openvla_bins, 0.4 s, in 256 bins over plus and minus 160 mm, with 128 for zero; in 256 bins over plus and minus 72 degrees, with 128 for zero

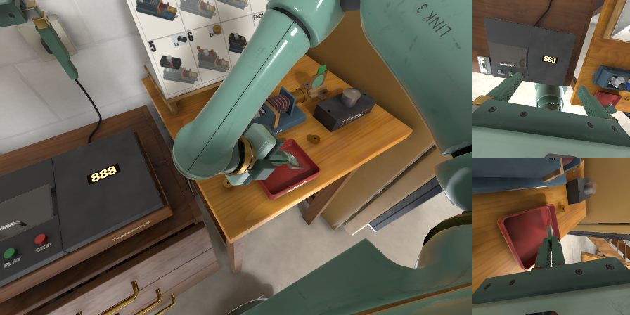R 91 1 467, 67 5 74, 54 -71 -45, 5. L -301 -110 313, 0 58 81, 89 -37 26, 110. Base. Camera 455, 0 -58 -81

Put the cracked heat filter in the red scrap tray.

128 137 140 128 128 128 1 128 128 128 128 128 128 255 128 128 128
